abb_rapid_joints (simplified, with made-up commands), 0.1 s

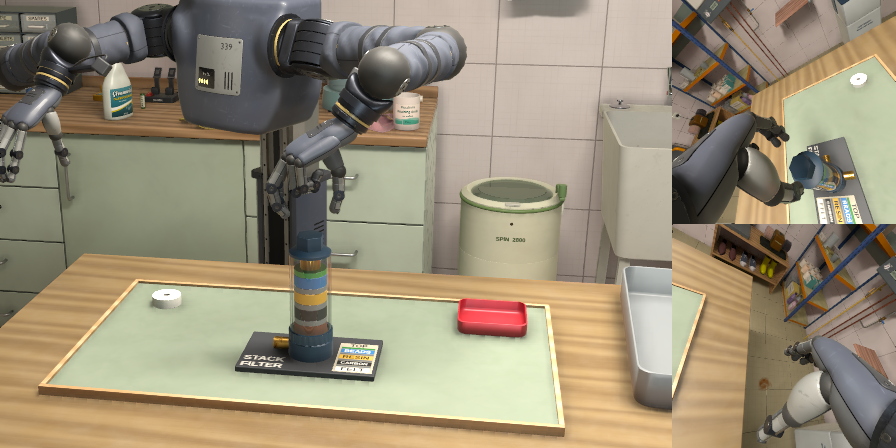R joints 81 15 -72 92 -134 94 -112, 594 8 241, 0 0 -100, 100 0 0, 96, tips 15 -12 123, 21 106 124, 4 106 125, -13 107 122, -28 104 102. L joints 115 75 -114 65 127 -74 -61, 527 538 255, 0 0 -100, -70 71 0, 59, tips 15 -10 124, 24 -84 126, 6 -84 125, -10 -40 66, -21 -39 60. Torso joints 745. Base. Camera 1605 1353 693, -77 -55 -33, -58 81 0
T_ROB_R: MoveAbsJ [81.3,14.6,-71.6,91.9,-133.8,94.2,-111.8], v10, fine, tool0;
T_ROB_R: g_MoveTo 96.0;
T_ROB_R: Set_thumb [15.0,-12.0,123.1];
T_ROB_R: Set_index [21.1,105.6,124.2];
T_ROB_R: Set_middle [4.0,106.3,125.3];
T_ROB_R: Set_ring [-12.5,106.7,121.6];
T_ROB_R: Set_little [-28.2,104.4,102.2];
T_ROB_L: MoveAbsJ [115.0,75.3,-113.5,64.5,127.2,-74.0,-61.0], v10, fine, tool0;
T_ROB_L: g_MoveTo 58.7;
T_ROB_L: Set_thumb [15.2,-10.1,124.3];
T_ROB_L: Set_index [23.7,-84.0,125.6];
T_ROB_L: Set_middle [5.9,-83.6,125.3];
T_ROB_L: Set_ring [-9.8,-40.0,65.7];
T_ROB_L: Set_little [-21.2,-38.8,59.8];
Set_torso [744.8];
Set_base [0.0,0.0,0.0];

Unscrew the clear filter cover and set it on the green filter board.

T_ROB_R: MoveAbsJ [81.3,14.7,-71.6,92.0,-133.8,94.2,-111.8], v10, fine, tool0;
T_ROB_L: MoveAbsJ [113.6,75.8,-113.4,65.2,127.4,-72.5,-61.6], v100, fine, tool0;
T_ROB_L: g_MoveTo 56.9;
T_ROB_L: Set_thumb [14.7,-14.2,123.8];
T_ROB_L: Set_index [23.7,-80.8,124.6];
T_ROB_L: Set_middle [5.9,-81.7,124.8];
T_ROB_L: Set_ring [-9.8,-39.9,65.3];
T_ROB_L: Set_little [-21.0,-38.8,59.2];
Set_base [0.1,0.0,0.0];
